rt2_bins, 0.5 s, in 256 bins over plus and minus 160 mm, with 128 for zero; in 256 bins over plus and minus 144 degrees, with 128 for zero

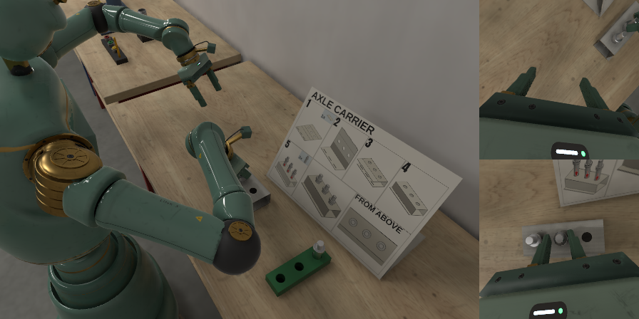R 477 -203 78, 51 5 -86, 10 -99 1, 33. L 546 72 153, 24 -41 -88, -87 -49 -1, 86. Base. Camera 116 -740 785, 39 58 -71, 82 -57 -2

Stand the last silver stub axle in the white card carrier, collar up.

0 119 124 142 128 128 128 163 128 128 128 128 128 128 55 128 128 128
